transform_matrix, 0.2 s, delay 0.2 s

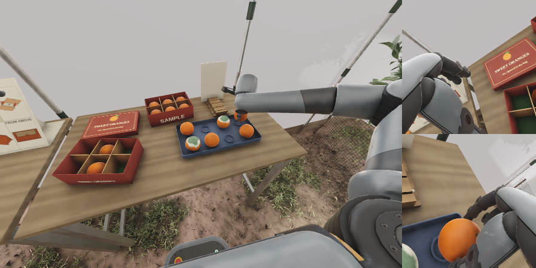R 625 -336 76, 0 0 -100, 66 -75 0, 41, tips 16 4 124, 27 80 125, 6 44 69, -13 40 61. L 460 410 339, 1 0 -100, -98 -17 -1, 96, tips 17 13 122, 29 -106 123, 6 -107 125, -18 -107 121. Base. Head -12 47. Camera 129 -16 506, 67 -14 -73, -20 -98 0
right matrix: 0.749 0.662 0.003 0.625 0.662 -0.749 0.003 -0.336 0.005 0.000 -1.000 0.076; gripper: 0.041; thumb: 0.016 0.004 0.124; index: 0.027 0.080 0.125; middle: 0.006 0.044 0.069; ring: -0.013 0.040 0.061
left matrix: 0.174 -0.985 0.008 0.460 -0.985 -0.174 -0.003 0.410 0.004 -0.008 -1.000 0.339; gripper: 0.096; thumb: 0.017 0.013 0.122; index: 0.029 -0.106 0.123; middle: 0.006 -0.107 0.125; ring: -0.018 -0.107 0.121
base: 0.000 0.000 0.000
head: -0.202 0.816

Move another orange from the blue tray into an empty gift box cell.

right matrix: 0.666 0.746 0.002 0.617 0.746 -0.666 -0.010 -0.292 -0.006 0.008 -1.000 0.133; gripper: 0.026; thumb: 0.017 0.015 0.124; index: 0.026 0.069 0.124; middle: 0.006 0.044 0.065; ring: -0.013 0.041 0.058
left matrix: 0.172 -0.985 0.008 0.460 -0.985 -0.172 -0.003 0.411 0.004 -0.007 -1.000 0.339
